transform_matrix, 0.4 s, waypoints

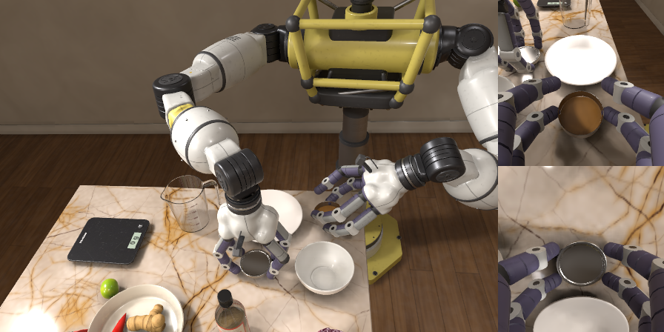R 839 -184 937, 0 0 -100, 9 -100 0, 74, tips 32 -48 233, 29 51 234, -29 51 234, -29 -49 234. L 651 -22 988, 7 -80 -59, -100 -9 0, 67, tips 29 46 235, 29 -47 234, -29 -52 236, -29 52 236. Camera 1413 94 1851, -69 -30 -66, -30 95 -12
right matrix: 0.996 0.087 0.003 0.839 0.087 -0.996 0.001 -0.184 0.003 -0.001 -1.000 0.937; gripper: 0.074; thumb: 0.032 -0.048 0.233; index: 0.029 0.051 0.234; middle: -0.029 0.051 0.234; ring: -0.029 -0.049 0.234
left matrix: 0.053 -0.996 0.073 0.651 -0.586 -0.090 -0.805 -0.022 0.808 0.000 -0.589 0.988; gripper: 0.067; thumb: 0.029 0.046 0.235; index: 0.029 -0.047 0.234; middle: -0.029 -0.052 0.236; ring: -0.029 0.052 0.236

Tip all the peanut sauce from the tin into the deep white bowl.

right matrix: 0.996 0.087 0.004 0.839 0.087 -0.996 0.002 -0.185 0.004 -0.001 -1.000 0.937; gripper: 0.083; thumb: 0.030 -0.054 0.234; index: 0.029 0.054 0.234; middle: -0.029 0.054 0.234; ring: -0.029 -0.054 0.234
left matrix: 0.052 -0.996 0.071 0.651 -0.587 -0.088 -0.805 -0.022 0.808 0.001 -0.589 1.000; index: 0.029 -0.046 0.235; middle: -0.029 -0.036 0.233; ring: -0.029 0.036 0.232
